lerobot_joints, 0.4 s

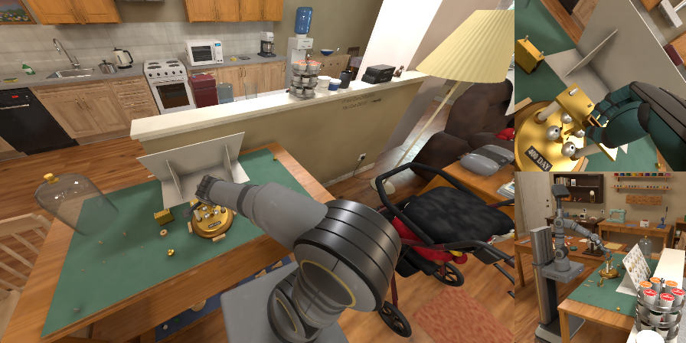R joints -11 -7 15 127 -32 22 44, 437 155 162, 10 -1 -99, 98 14 10, 8, tips 13 30 104, 20 51 105, 6 51 105. Torso joints 532. Base. Camera 16 129 659, 68 -27 -68, -37 -93 0
{"j1.pos": -11.5, "j2.pos": -7.5, "j3.pos": 14.6, "j4.pos": 127.5, "j5.pos": -32.1, "j6.pos": 22.3, "j7.pos": 43.6, "grip.pos": 10, "thumb_x.pos": 13.0, "thumb_y.pos": 29.9, "thumb_z.pos": 103.9, "index_x.pos": 19.9, "index_y.pos": 51.4, "index_z.pos": 104.9, "middle_x.pos": 5.7, "middle_y.pos": 50.6, "middle_z.pos": 105.0, "t1.pos": 531.6, "forward.pos": 0.0, "left.pos": 0.0, "turn_left.pos": 0.0}

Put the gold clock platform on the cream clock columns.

{"j1.pos": -13.9, "j2.pos": -9.3, "j3.pos": 12.2, "j4.pos": 124.5, "j5.pos": -24.5, "j6.pos": 26.3, "j7.pos": 35.1, "grip.pos": 15, "thumb_x.pos": 12.4, "thumb_y.pos": 26.9, "thumb_z.pos": 104.1, "index_x.pos": 19.4, "index_y.pos": 53.8, "index_z.pos": 105.0, "middle_x.pos": 5.2, "middle_y.pos": 53.0, "middle_z.pos": 105.1, "t1.pos": 531.6, "forward.pos": 0.0, "left.pos": 0.0, "turn_left.pos": 0.0}
